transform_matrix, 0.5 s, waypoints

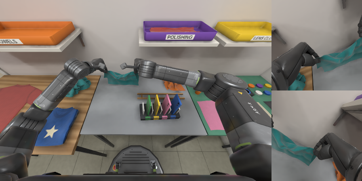R 596 1 172, 33 21 -92, 94 -1 34, 0, tips 16 39 123, 16 54 124, 7 45 63, -10 43 56, -22 42 51. L 594 196 174, 33 -20 -92, -94 0 -33, 0, tips 15 -40 126, 16 -54 126, 6 -45 63, -10 -43 56, -22 -42 51. Base. Head 0 47. Camera 114 -4 564, 62 0 -78, 0 -100 0
right matrix: -0.063 0.941 0.332 0.596 0.978 -0.008 0.209 0.001 0.199 0.338 -0.920 0.172; gripper: 0.000; thumb: 0.016 0.039 0.123; index: 0.016 0.054 0.124; middle: 0.007 0.045 0.063; ring: -0.010 0.043 0.056; little: -0.022 0.042 0.051
left matrix: -0.071 -0.943 0.325 0.594 -0.979 0.003 -0.203 0.196 0.190 -0.333 -0.924 0.174; gripper: 0.000; thumb: 0.015 -0.040 0.126; index: 0.016 -0.054 0.126; middle: 0.006 -0.045 0.063; ring: -0.010 -0.043 0.056; little: -0.022 -0.042 0.051
base: 0.000 0.000 0.000
head: -0.001 0.821

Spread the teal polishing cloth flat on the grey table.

right matrix: -0.068 0.938 0.340 0.587 0.979 -0.003 0.203 0.010 0.192 0.347 -0.918 0.177; thumb: 0.016 0.047 0.120; index: 0.017 0.047 0.121; middle: 0.007 0.044 0.063; little: -0.022 0.042 0.052
left matrix: -0.071 -0.940 0.334 0.586 -0.978 -0.001 -0.209 0.205 0.196 -0.341 -0.919 0.177; thumb: 0.016 -0.058 0.120; index: 0.019 -0.037 0.120; ring: -0.011 -0.042 0.056; little: -0.021 -0.041 0.051
base: -0.088 0.059 -0.001
